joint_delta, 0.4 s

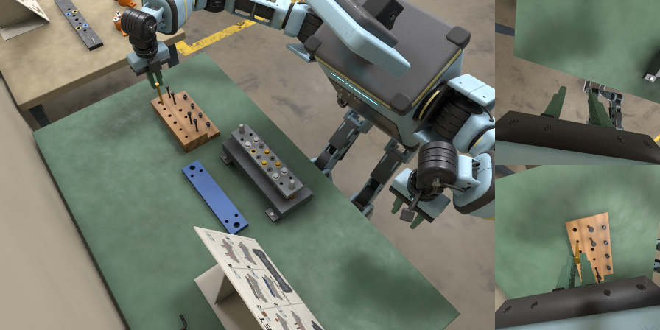R joints 148 57 -105 76 -78 101 -66, 558 -445 164, 0 1 -100, -100 10 0, 12. L joints 145 73 -85 126 112 -108 57, 371 333 173, 0 1 -100, 0 -100 -1, 42. Torso joints 341. Base. Camera 916 437 1028, -35 -44 -82, -76 65 -3

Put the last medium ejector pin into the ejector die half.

R562450514494542565553488 B500500500
